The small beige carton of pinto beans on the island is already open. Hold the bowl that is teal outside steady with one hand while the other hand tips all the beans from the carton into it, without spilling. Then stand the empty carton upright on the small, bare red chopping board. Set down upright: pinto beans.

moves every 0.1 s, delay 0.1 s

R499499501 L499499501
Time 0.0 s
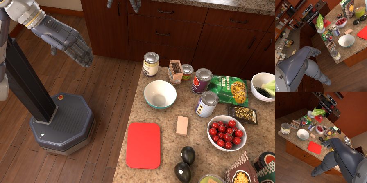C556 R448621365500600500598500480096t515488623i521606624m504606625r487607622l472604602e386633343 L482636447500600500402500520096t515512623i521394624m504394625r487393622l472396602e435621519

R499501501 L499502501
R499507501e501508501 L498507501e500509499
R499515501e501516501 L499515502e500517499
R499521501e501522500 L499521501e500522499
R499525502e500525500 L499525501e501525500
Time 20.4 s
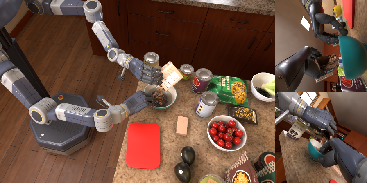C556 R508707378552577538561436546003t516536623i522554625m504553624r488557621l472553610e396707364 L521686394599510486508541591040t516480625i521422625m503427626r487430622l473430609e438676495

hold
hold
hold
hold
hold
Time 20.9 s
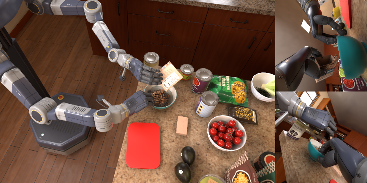C556 R508707378552576538561436546003t516536623i522554626m504553624r488557621l472553610e396707364 L521686394599509485510540591040t516480625i521422625m503427626r487430622l473430609e438676495

hold
hold
hold
hold
hold
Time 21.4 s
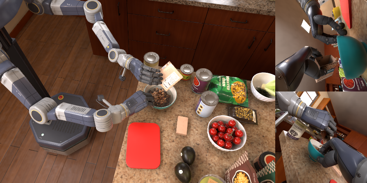C556 R508707378552576538561436546003t516536623i522554626m504553624r488557621l472553610e396707364 L521686394599509485510540591040t516480625i521422625m503427626r487430622l473430609e438676495

hold
hold
hold
hold
hold
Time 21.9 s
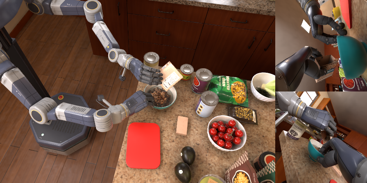C556 R508707378552576538561436546003t516536623i522554626m504553624r488557621l472553610e396707364 L521686394599509485510540591040t516480625i521422625m503427626r487430622l473430609e438676495

hold
hold
hold
hold
Ri499490496r501500500l501499500
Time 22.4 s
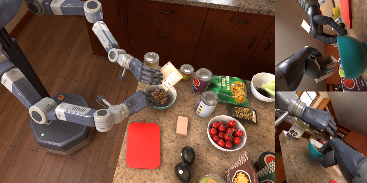C556 R508707378552576538561436546003t516536623i522554626m504553624r488557621l472553610e396707364 L521686394599509485510540591040t516480625i521422625m503427626r487430622l473430609e438676495

hold
hold
hold
hold
hold
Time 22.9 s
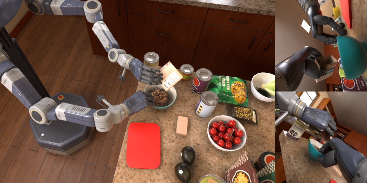C556 R508707378552576538561436546003t516536623i522554626m504553624r488558621l472553610e396707364 L521686394599509485510540591040t516480625i521422625m503427626r487430622l473430609e438676495

hold
hold
Rt500510497i499491496r499500500 L499497502498498499500
Rt500504499i499496499m500499500l500499500 L500496503496495498500
Rt500499500i500501500m500501500r500501500l500501500 L501495504494492500500
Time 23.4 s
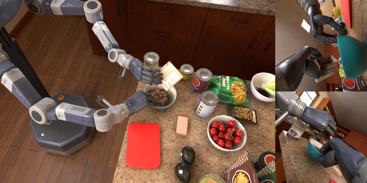C556 R508707378552576538561436546003t516536623i522554625m504553624r488558622l472553610e396707364 L521685394599507487508541591040t516480625i521422625m503427626r487430622l473430609e438676494

Rt500498500i500502500m500502500r501502500l500502500 L502494505492491504500
R498501501t500496500i500503500m500503500r501503500l500503500 L503495505490491508500
R498500501t500495500i500503499m500504499r501504500l501503500 L504494506489492511500t502469490i499517497m501512497l500501500
Rt500487501i500513500m500513500r500509500l500516500 L502493506489493513500t502471492i499516498
Rt500491501i500515499r499509500l502520498 L502492506489493513500e498494493
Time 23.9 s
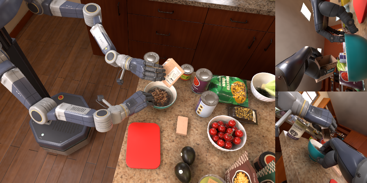C556 R507707377552577538562436545012t516531623i522559626m504558624r489562622l472557610e396707364 L523683397598520501488556582041t516480625i521422625m504427626r487430621l473431609e437677490

R499498502t500495501i500510500m500509501l501515498 L500492504489494512500m500511497r501503499
Ri499502500l501505499 L499491503489494512500
R498497501l500499500 L498489501488497512500
R497495500 L496487498487499512500
R496490499i500499500 L494487494487500512500
